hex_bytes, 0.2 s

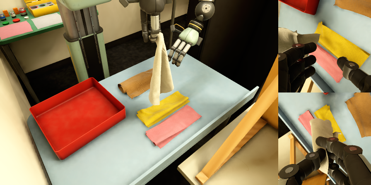R 39 315 580, 4 100 -5, -16 6 98, 0, tips 0 -6 145, 23 -4 145, 0 9 149, -23 -4 145. L 154 498 697, -47 77 -43, 39 62 69, 34, tips 0 30 145, 23 -22 147, 0 -22 147, -23 -22 147. Base. Camera 714, -1 70 71, 100 2 0

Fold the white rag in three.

7F87FA7FF8088138C7FFF8008008008008008008008008008008008007FC80981981C7D99A9C4E8007D380B8007EA80D8007EC80D8007EB80D800800800
